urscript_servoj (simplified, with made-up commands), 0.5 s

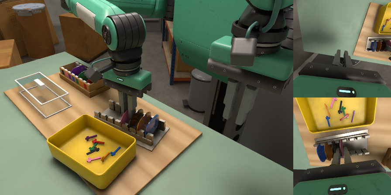R joints 100 7 -94 94 -81 87 -116, 508 93 921, 0 0 -100, 39 -92 0, 12. L joints 121 69 -98 123 111 -102 66, 436 336 1036, -1 1 -100, 20 -98 -1, 12. Torso joints 524. Camera 732 488 1267, -48 -68 -56, -82 58 0
right: servoj([1.7392, 0.1170, -1.6356, 1.6441, -1.4118, 1.5107, -2.0228])
right: rq_move(227)
left: servoj([2.1079, 1.2067, -1.7028, 2.1398, 1.9313, -1.7870, 1.1586])
left: rq_move(226)
set_torso([0.524])

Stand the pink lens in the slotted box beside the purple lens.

right: servoj([1.7369, 0.1169, -1.6377, 1.6435, -1.4138, 1.5091, -2.0237])
right: rq_move(251)
